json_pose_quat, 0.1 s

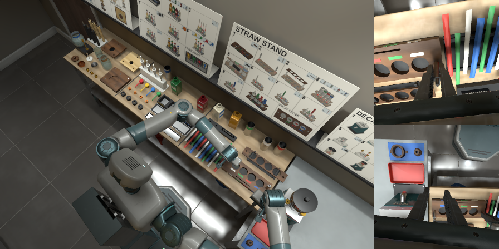R 424 -429 257, 0 0 -100, 0 100 0, 36. L 582 -147 67, 26 3 -96, -11 99 0, 15. Base. Camera 72 -335 1488, 30 34 -89, 73 -69 -2
{"right": {"position": [0.424, -0.429, 0.257], "rotation": [0.001, -0.001, -1.000, -0.001], "gripper": 0.036}, "left": {"position": [0.582, -0.147, 0.067], "rotation": [0.134, -0.056, 0.989, 0.009], "gripper": 0.015}, "base": [0.000, 0.000, 0.000]}

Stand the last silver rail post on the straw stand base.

{"left": {"position": [0.582, -0.147, 0.060], "gripper": 0.000}}
